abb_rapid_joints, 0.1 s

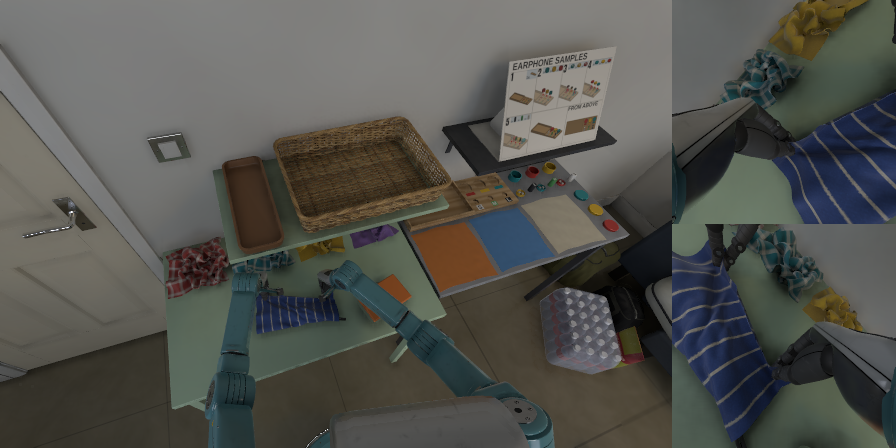R joints 51 5 -40 64 24 -74 25, 584 -69 24, -25 3 -97, 95 17 -25, 0, tips 15 43 125, 21 51 126, 7 50 126. L joints 59 4 -32 45 26 -67 11, 639 131 26, -25 -3 -97, -96 17 24, 0, tips 14 -43 125, 22 -51 126, 6 -51 126. Torso joints 279. Base. Camera 156 110 1095, 53 -23 -81, -32 -95 6
T_ROB_R: MoveAbsJ [51.4,5.1,-40.4,64.3,23.7,-74.1,25.2], vmax, fine, tool0;
T_ROB_R: g_MoveTo 0.0;
T_ROB_R: Set_thumb [15.4,42.8,124.9];
T_ROB_R: Set_index [21.2,51.5,126.0];
T_ROB_R: Set_middle [7.1,50.2,125.7];
T_ROB_L: MoveAbsJ [59.3,4.0,-31.9,44.7,26.4,-66.6,10.8], vmax, fine, tool0;
T_ROB_L: g_MoveTo 0.0;
T_ROB_L: Set_thumb [13.6,-43.4,125.0];
T_ROB_L: Set_index [22.5,-50.6,125.8];
T_ROB_L: Set_middle [5.9,-50.5,126.4];
Set_torso [279.2];
Set_base [0.0,0.0,0.0];

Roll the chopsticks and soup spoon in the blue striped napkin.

T_ROB_R: MoveAbsJ [51.8,4.7,-40.3,62.7,23.7,-72.5,24.7], vmax, fine, tool0;
T_ROB_R: Set_thumb [18.4,73.0,110.5];
T_ROB_R: Set_index [19.1,29.6,115.7];
T_ROB_R: Set_middle [5.3,38.7,120.0];
T_ROB_L: MoveAbsJ [59.8,3.6,-32.0,42.8,26.1,-64.3,10.3], vmax, fine, tool0;
T_ROB_L: Set_thumb [18.5,-73.3,110.1];
T_ROB_L: Set_index [17.9,-28.0,114.5];
T_ROB_L: Set_middle [4.6,-39.1,120.4];
